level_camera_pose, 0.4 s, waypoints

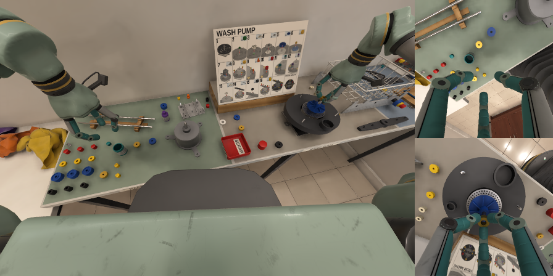R 492 399 454, 0 100 0, -97 0 -23, 16, tips 0 -15 146, 13 7 146, -15 8 145. L -322 347 253, -1 100 -1, 100 1 9, 45, tips 0 31 147, 26 -15 147, -26 -15 147. Base. Camera 557, 0 85 53, 100 0 0
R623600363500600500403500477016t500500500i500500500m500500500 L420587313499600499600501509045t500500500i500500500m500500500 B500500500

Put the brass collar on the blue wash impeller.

R623601363501600500403501477001t500510495i489493494m512493494 Lm500500499
